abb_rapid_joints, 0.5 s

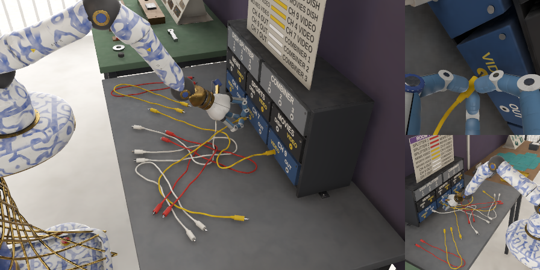R joints 10 59 5 90 -7 -23 59, 762 -61 867, 80 -1 -59, 29 -87 41, 10, tips 0 -14 132, 10 5 132, -12 7 132. Torso joints 572. Base. Camera 318 -1067 1628, 23 76 -60, 96 -29 -1
MoveAbsJ [10.2,58.9,5.0,90.4,-7.1,-22.5,58.5], vmax, fine, tool0;
g_MoveTo 10.5;
Set_thumb [0.0,-14.1,131.7];
Set_index [10.3,5.2,131.7];
Set_middle [-12.0,7.3,132.0];
Set_torso [571.8];
Set_base [0.0,0.0,0.0];

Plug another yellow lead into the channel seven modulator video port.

MoveAbsJ [10.5,60.2,5.2,89.0,-7.5,-23.0,58.4], vmax, fine, tool0;
g_MoveTo 0.0;
Set_thumb [0.0,-8.1,127.9];
Set_index [10.2,5.7,132.1];
Set_middle [-6.1,0.1,126.2];
Set_base [0.3,0.0,0.0];
